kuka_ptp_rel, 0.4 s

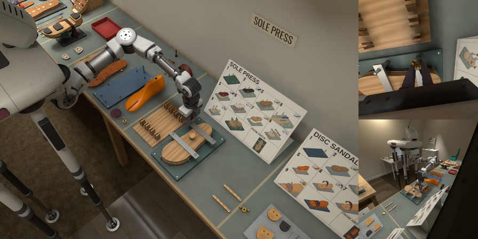R joints -5 104 100 95 -104 -80 -2, 645 -355 928, 0 1 -100, 100 8 0, 16. Torso joints 644. Base. Camera 72 -943 2043, 39 45 -80, 75 -66 -1

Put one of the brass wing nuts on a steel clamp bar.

PTP_REL {A1 -0.45, A2 -2.49, A3 -2.33, A4 0.36, A5 2.46, A6 -2.32, A7 46.38}
GRIP(0.3)
